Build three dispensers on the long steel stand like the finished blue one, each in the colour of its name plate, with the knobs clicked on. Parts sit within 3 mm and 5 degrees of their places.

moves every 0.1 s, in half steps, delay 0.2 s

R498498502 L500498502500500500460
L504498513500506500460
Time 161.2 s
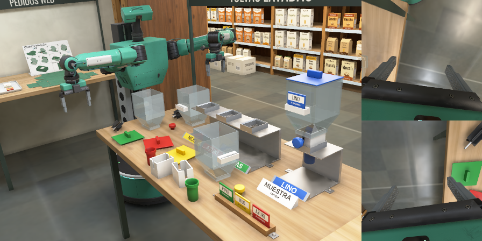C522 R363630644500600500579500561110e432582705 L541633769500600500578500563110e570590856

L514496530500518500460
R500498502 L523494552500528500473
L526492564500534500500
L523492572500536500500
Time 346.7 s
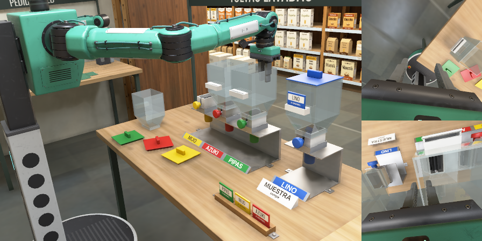C522 R571593570502600501447501585020e491545520 L387594730499600501587501451060e298547753

R496438497500504500500
R492432487500512500500
R484430472500522500500
R473448446500532500500
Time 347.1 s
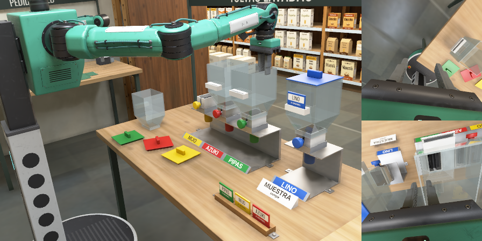C522 R571585570502600501448500585020e491542520 L387594730499600501587501451060e298547753

R464484422500536500500e472494436
R460524410500538500508
R461548412500538500500
R461566428502538502500
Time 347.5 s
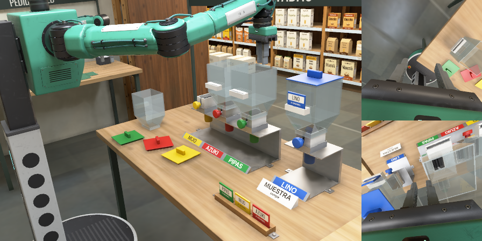C522 R566575560502600501466500594020e487539511 L387594730499600501587501451060e298547753

R463584445502540502500
R462590456500540500500
R457590458500538500500
R456586456500538500500
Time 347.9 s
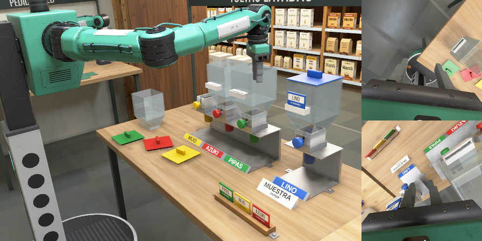C522 R559589545502600501494499600028e478543496 L387594730499600501587501451060e298547753

R454584451500538500500
R454584449500538500500
R454586449502538502500
R454584451502540500500
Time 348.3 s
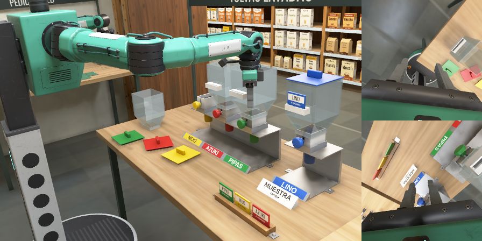C522 R550608535502600500521499598028e470546486 L387594730499600501587501451060e298547753

R454582449500540500500
R455582447500538500500
R454582449500538500500
R454584449500538500500
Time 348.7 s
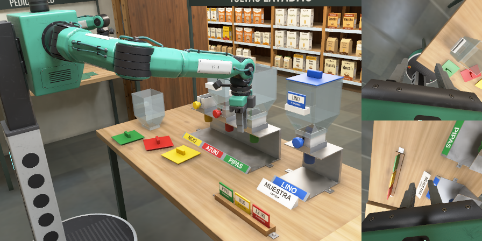C522 R541626525502600500548499588028e462547478 L387594730499600501587501451060e298547753

R456584450502538500500
R456582450502538500500
R458578452500536500500
R467564461500530500500
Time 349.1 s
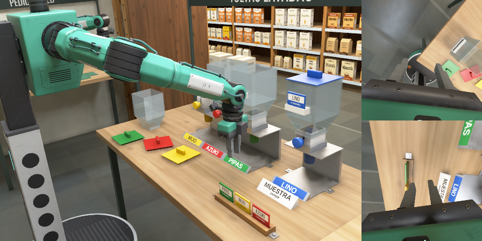C522 R532644514502600500570499572028e458546475 L387594730499600501587501451060e298547753

R475548474500522500500
R486528486500512500500
hold
hold
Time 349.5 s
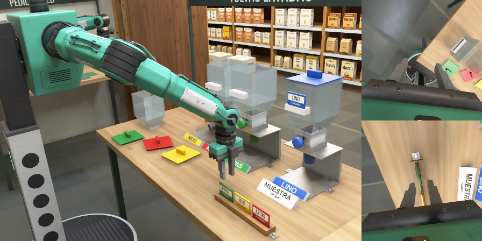C522 R525658506501600501584499554028e457547474 L387594730499600501587501451060e298547753

hold
hold
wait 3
R497512495
R495524495502500498500
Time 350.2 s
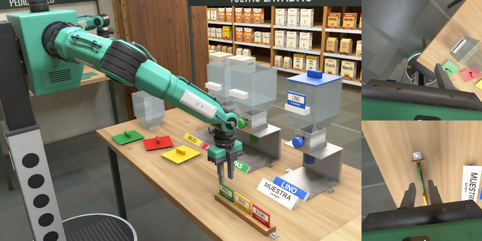C522 R525659505501600500585499553028e457547474 L387594730499600501587501451060e298548753

R495532495e515506510
R498530500e516508514
R502522502
R496518499
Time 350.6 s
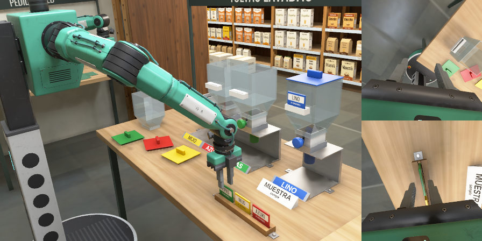C522 R524665504502600501585498553028e458548475 L387594730499600501587501451060e298547753

hold
R498502500
hold
hold
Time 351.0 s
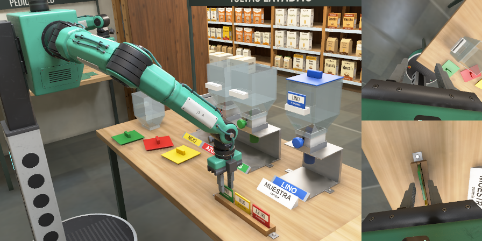C522 R524668504502600501585498553028e460550477 L387594730499600501587501451060e298547753

R498496502500500500472
hold
hold
hold
R498496500
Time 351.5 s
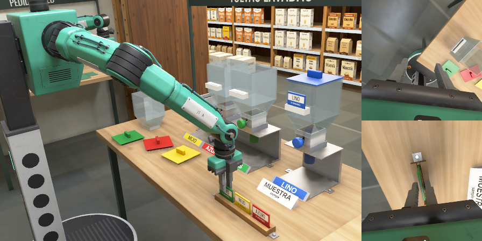C522 R524668505502600501585498553005e460550477 L387594730499600501587501451060e298547753

R498480500
R498460502
R502440516
R507428537
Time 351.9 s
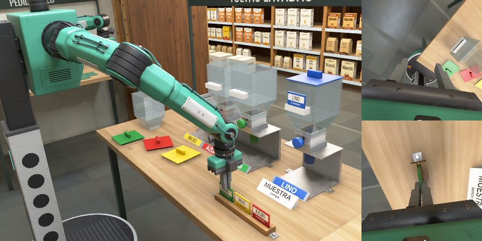C522 R524667505502600501585498553004e460549476 L387594730499600501587501451060e298547753

R513418556
R514414562
R515412569500500498500
R513410570
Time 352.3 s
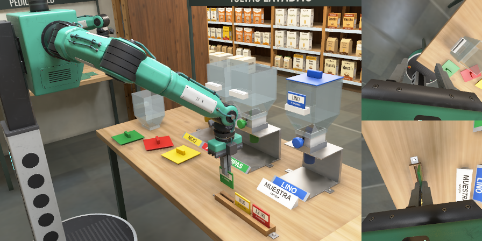C522 R526653511502600501585498553004e457546474 L387594730499600501587501451060e298547753

R513410568
R511408568
R511408568
R509406566502500498500
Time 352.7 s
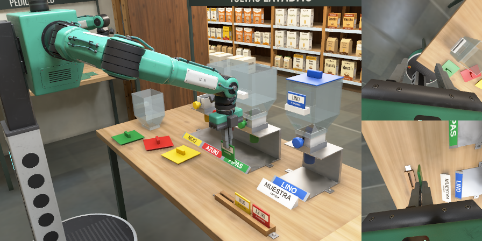C522 R529635525503600501585497553004e458544474 L387594730499600501587501451060e298547753

R508406562
R506406561
R510406564
R515408567
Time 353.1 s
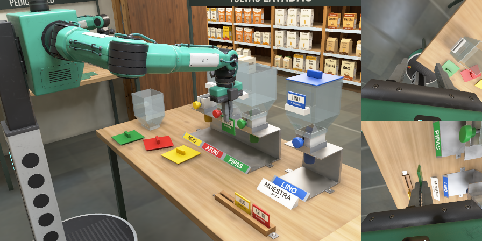C522 R532616539504600502585496553004e461544477 L387594730499600501587501451060e298547753

R521412569500500498500e550494547
R525418570
R527426570
R525440566
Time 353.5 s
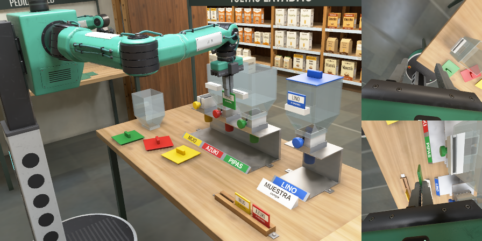C522 R535597553504600502585495553004e468544484 L387594730499600501587501451060e298547753

R523466554
R516492534
R508502515
hold
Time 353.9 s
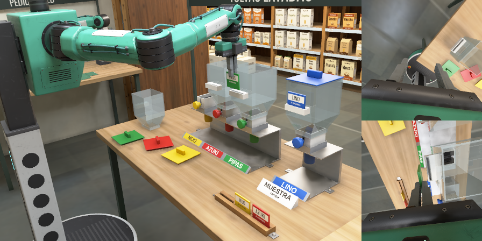C522 R541585566504600502585495553004e478543495 L387594730499600501587501451060e298547753

hold
R496498499
hold
hold
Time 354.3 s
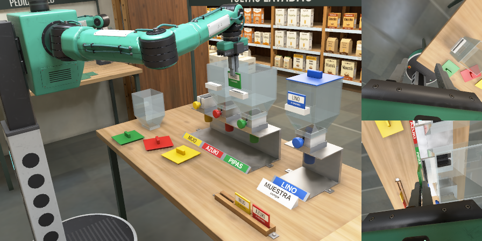C522 R542585568505600502585495553004e479544497 L387594730499600501587501451060e298547753

R498500500
hold
hold
hold
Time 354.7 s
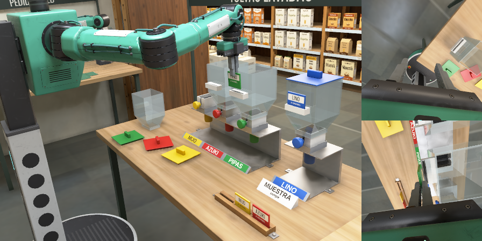C522 R542586568505600502585495553004e479544497 L387594730499600501587501451060e298547753

R507506505500498500500
R517512510
R513518510
R504518503
R498520498
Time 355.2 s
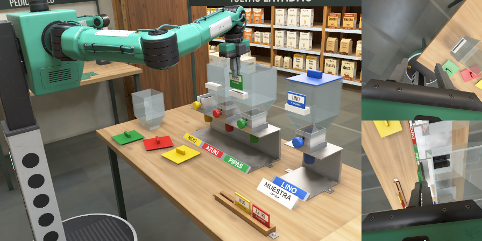C522 R544587570504600502584495554004e480544499 L387594730499600501587501451060e298547753

R496522497
R498524500
R498520500
R498512498
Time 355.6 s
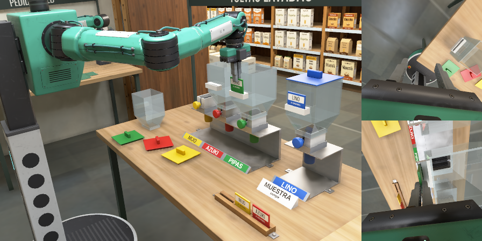C522 R545592570505600503584495553004e480546499 L387594730499600501587501451060e298547753

hold
hold
R498498500
R498498500500500500510
